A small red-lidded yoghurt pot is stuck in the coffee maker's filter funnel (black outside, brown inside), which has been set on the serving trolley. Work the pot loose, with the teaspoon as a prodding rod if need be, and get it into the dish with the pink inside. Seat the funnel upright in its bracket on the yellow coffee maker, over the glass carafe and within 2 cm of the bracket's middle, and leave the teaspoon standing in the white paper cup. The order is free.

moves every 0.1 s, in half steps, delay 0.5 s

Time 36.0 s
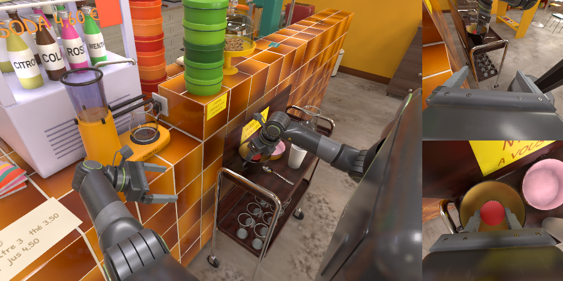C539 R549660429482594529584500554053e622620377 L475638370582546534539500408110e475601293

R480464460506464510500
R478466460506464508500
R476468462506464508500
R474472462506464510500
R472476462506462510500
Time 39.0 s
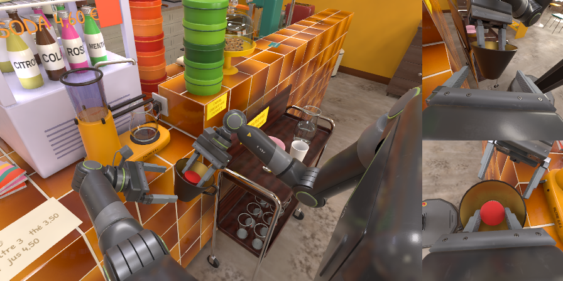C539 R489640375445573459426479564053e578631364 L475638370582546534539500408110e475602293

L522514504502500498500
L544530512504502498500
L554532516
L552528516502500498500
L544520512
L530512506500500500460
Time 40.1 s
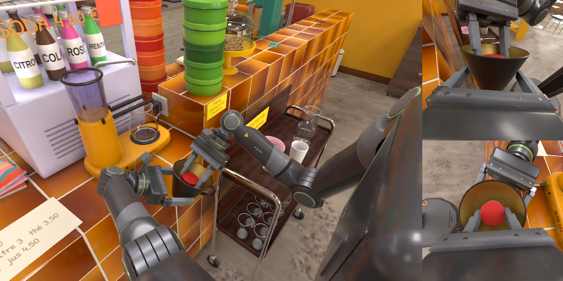C539 R489641375445573459425479563053e576631363 L488646375583543535538501407110e482603296

L502496496500500500490
L502496496502500500490
hold
hold
hold
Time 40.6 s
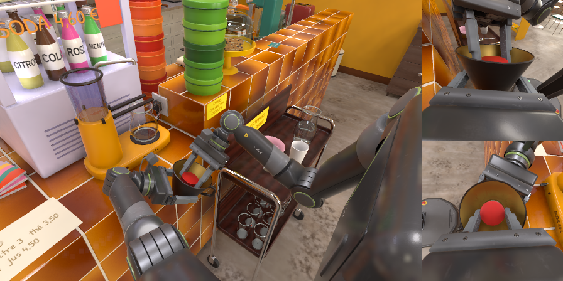C539 R488641375445573459425479563053e576631363 L490647376583543534538501407097e483603297

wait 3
L504496494
hold
L504496494500500500500
L502496494
hold
hold
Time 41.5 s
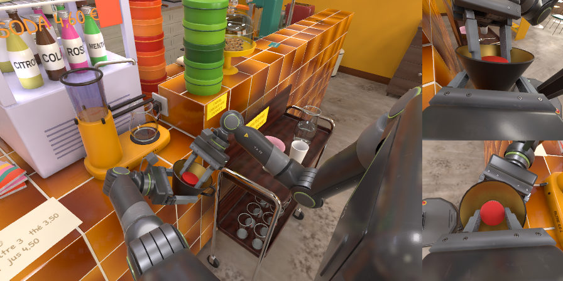C539 R488641375445573459425479562053e576631363 L490647376583543535538501407097e483604297

R502494498494512498500
R502492498490524496500
R502492500486534496500
R502492498484538496500
R502492498484540494500
R500492498482538494500
R500492498482538496500 L502500498502496502490
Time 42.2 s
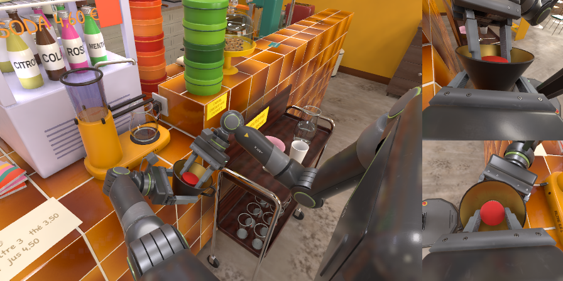C539 R489640375445572459426480564053e576631363 L490647375584543533537500407097e483603297

R500492498484538496500
R502492496484538496500 L502500496
R500490496482538496500
R500490498482538496500
R500490498484538496500
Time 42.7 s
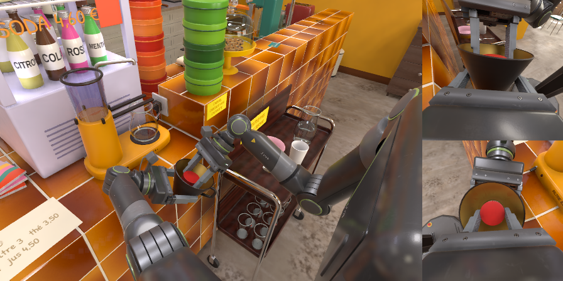C539 R489640375437571469449493586053e580633358 L490647375584543533537500407094e483603298

R502490498484538496500
R502488498484536498500
R502486498488528498500
R504484498492520500500
R506476500494510502500
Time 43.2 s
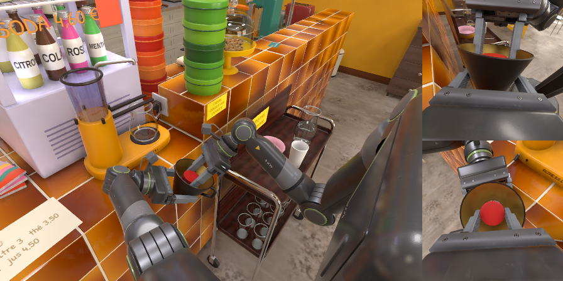C539 R489639375432571481480508598053e581636352 L490646375584543533537500407094e483603297

R510472500496504502500
R508474498
R506480496
hold
hold
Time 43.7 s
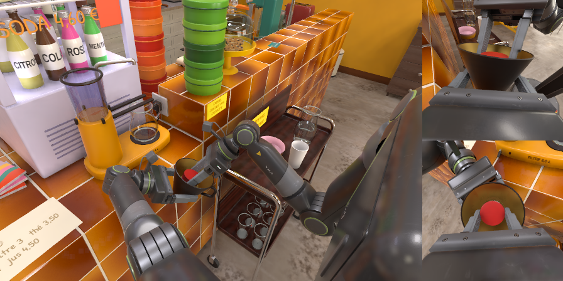C539 R490638375432573492507518598053e579637345 L490646375584543533537500407094e483603297

hold
hold
R502500496
R500502496
hold
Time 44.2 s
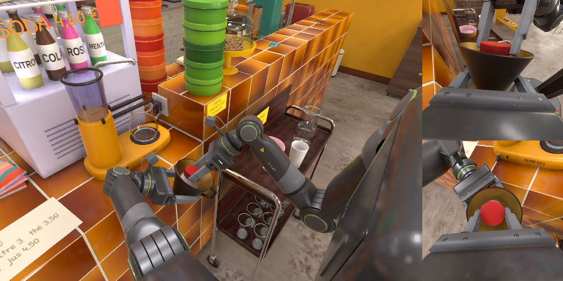C539 R491634376431572492509520598053e580636348 L490647375583544535538501408093e483604297

hold
hold
R516470500
R532442506
R546426516500502500500
R558426526500506498500
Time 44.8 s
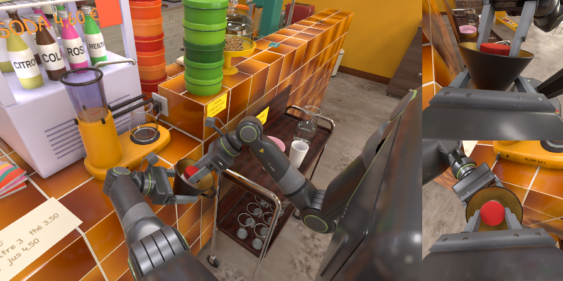C539 R491635376431572492509519598053e580636347 L490647375583544534538501408093e484604297

R570454544502512492500
R578486562504518488500 L500496496502498498500
R580510572504522486500 L492498496504492496500
R580522574502524486500 L480500496506484492500
R578528574502526486500 L470496494508478486500
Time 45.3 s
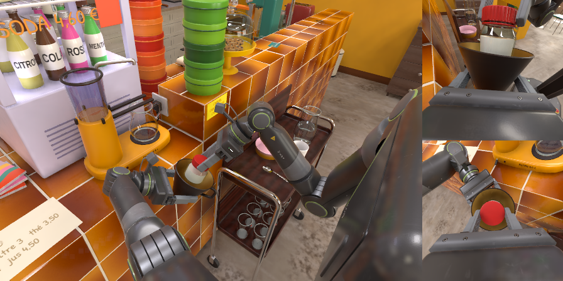C539 R501621379432573493511519597053e586632364 L490647375583544534538501408093e484604297

R576528574502526486500 L466494490510474484500
R574532574502526488500 L468492488512472484500
R574534574502526488500 L470486484512472482500
R576534574502526488500 L472480478512472482500
R576534576502526488500 L474476470512470484500
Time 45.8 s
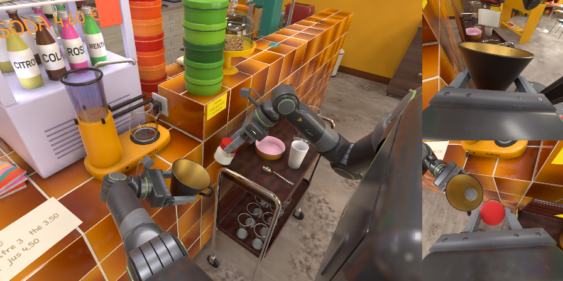C539 R520623397441580507531515594053e609621381 L487647376582539543546502411093e483606295

R574534574500526488500 L478470464512470484500
R572534572500526490500 L480466458512472482500
R574534572500526490500 L484462454512474484500
R574534572498524490500 L488462452512476486500
R572530570498524490500 L490464454512480486500
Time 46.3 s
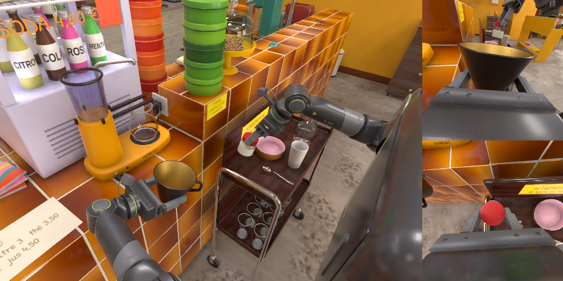C539 R540633419454586520554509583053e633604388 L478644372572521567568501427093e485617282

R568526566498522490500 L490468458510482488500
R560522556498518492500 L490476466508486492500
R550518546500516494500 L490484474508490494500
R540512536500514496500 L494492484
R528506526500510498500
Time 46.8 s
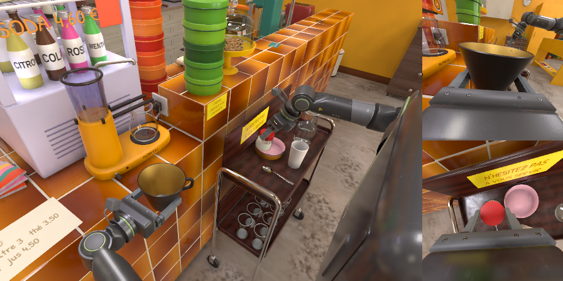C539 R561643440469591528573504568053e642593390 L473635360554504584584497446093e496630265

R514502512500504498500
hold
R500496496
hold
hold
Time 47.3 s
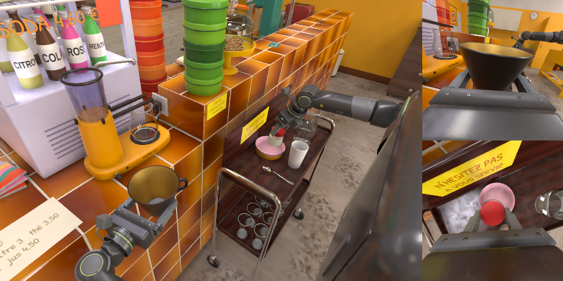C539 R575649454479593531583501555053e643590391 L471631354546496589589494454093e500634256

hold
R500494496 L500498498
L498500500
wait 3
R496516506
R492536512
